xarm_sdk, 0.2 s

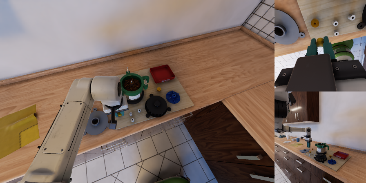R 694 221 114, 0 -1 -100, 0 -100 1, 19. Base. Head -14 59. Camera 508 178 600, 50 -13 -86, -25 -97 0
arm.set_servo_cartesian([694.0, 221.2, 114.4, 179.6, -0.1, 0.0])
arm.set_gripper_position(170)
base.move(0.0, 0.0, 0.0)
head.move(-14.3, 58.8)

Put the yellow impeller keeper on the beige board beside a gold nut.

arm.set_servo_cartesian([682.0, 228.9, 57.1, 179.8, -0.1, 0.0])
arm.set_gripper_position(1)
base.move(0.0, 0.1, 0.0)
head.move(-14.2, 58.7)
